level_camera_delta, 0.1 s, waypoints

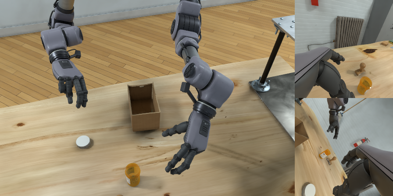R -233 627 592, 2 82 -57, 65 -45 -62, 62, tips 15 8 125, 24 86 126, 5 85 125, -11 40 66, -27 38 59. L 58 642 416, -67 74 -7, -10 0 100, 96, tips 15 12 123, 26 -106 124, 5 -106 125, -11 -40 66, -27 -38 59. Base. Camera 793, 0 72 70, 100 0 0

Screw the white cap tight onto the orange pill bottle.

R500530500501501500501t500500500m500500500r500500499l500500499 L500529500498499500500t500500500i500500500m500500500r500501501l500500500 B500499500
